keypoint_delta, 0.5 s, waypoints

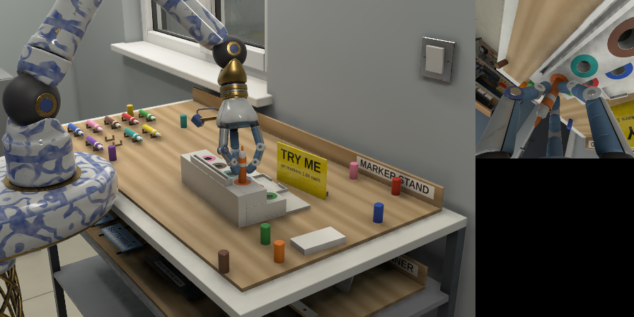R 0 497 1199, 9 91 -41, 72 22 65, 14, tips 0 -16 146, 12 7 145, -14 8 146. Base. Camera 612, -1 37 93, 100 2 0

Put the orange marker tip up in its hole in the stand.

R500504500497500497503502503t500497500i502501500m499500500 B500500500
